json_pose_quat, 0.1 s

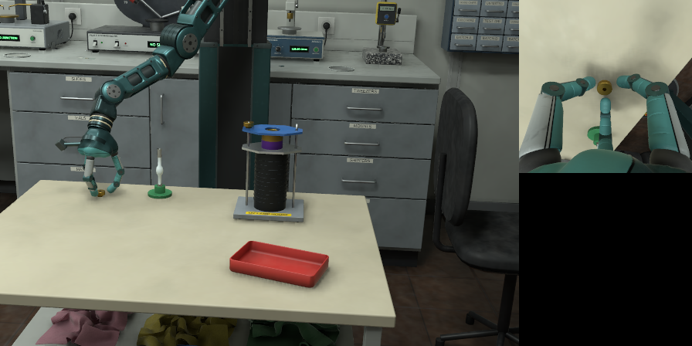R 431 -383 22, 0 0 -100, -93 37 0, 38, tips 0 -26 152, 25 14 152, -23 13 152. Base. Camera 2146 -159 602, -95 11 -30, 10 99 3
{"arm": {"position": [0.431, -0.383, 0.022], "rotation": [0.001, 0.559, -0.829, -0.001], "gripper": 0.038, "thumb": [0.000, -0.026, 0.152], "index": [0.025, 0.014, 0.152], "middle": [-0.023, 0.013, 0.152]}, "base": [0.000, 0.000, 0.000]}

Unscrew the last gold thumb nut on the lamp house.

{"arm": {"position": [0.431, -0.383, 0.048], "gripper": 0.036, "thumb": [0.000, -0.027, 0.152], "index": [0.024, 0.014, 0.152]}}
